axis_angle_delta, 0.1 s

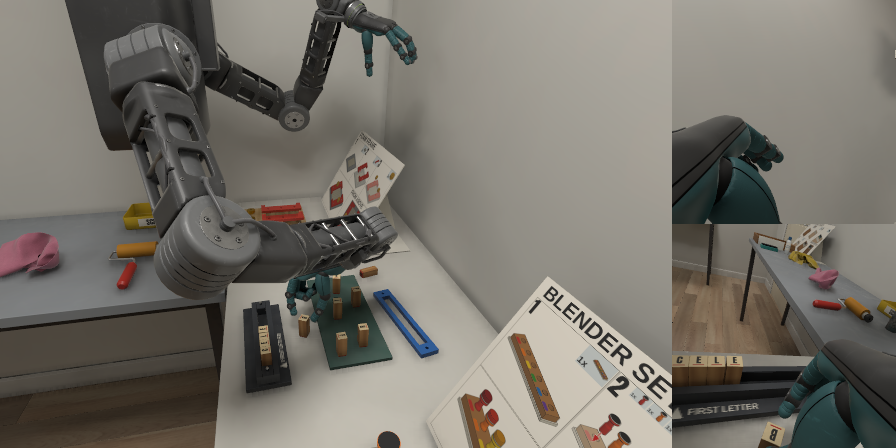R 256 -309 55, -22 -22 -95, -85 51 8, 17, tips 15 24 124, 15 69 126, 6 43 74, -10 40 66. L 529 55 497, 33 -10 -94, -60 74 -29, 96, tips 15 12 123, 21 -106 124, 4 -106 125, -13 -107 122. Base. Camera 191 -927 562, 19 88 -44, 98 -20 1

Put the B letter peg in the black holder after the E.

right position: -0.2 -0.3 -1.2; rotation: -0.31 0.02 -0.95 0.3; gripper: 1.1; thumb: 0.0 0.4 0.0; index: 0.0 -0.6 0.0; middle: 0.0 0.0 -0.1; ring: 0.0 0.0 0.0
left position: 0.0 0.0 0.0
base: 0.0 0.0 0.0
